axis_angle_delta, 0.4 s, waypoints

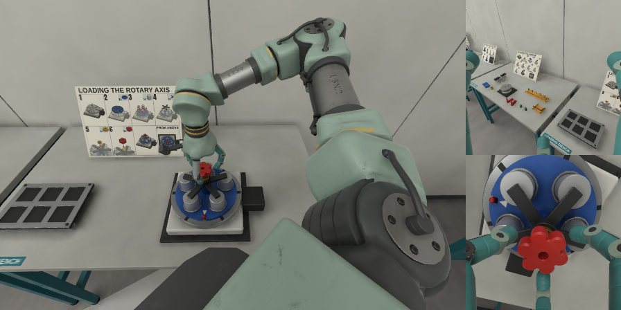R 421 -282 198, 1 0 -100, 59 -80 1, 65, tips 0 -40 147, 35 20 147, -35 20 147. L 441 369 634, 99 -10 -7, -6 -90 43, 142, tips 0 82 147, 71 -41 147, -71 -41 147. Base. Head -46 46. Camera 81 -57 673, 48 -50 -72, -72 -70 0

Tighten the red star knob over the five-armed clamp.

right position: 0.0 0.0 0.0; rotation: 0.00 0.00 1.00 42.4; gripper: 6.6; thumb: 0.0 0.0 0.0; index: 0.0 0.0 0.0; middle: 0.0 0.0 -0.1
left position: 0.0 0.0 0.0
base: 0.0 0.0 0.0
head: 0.1 0.0
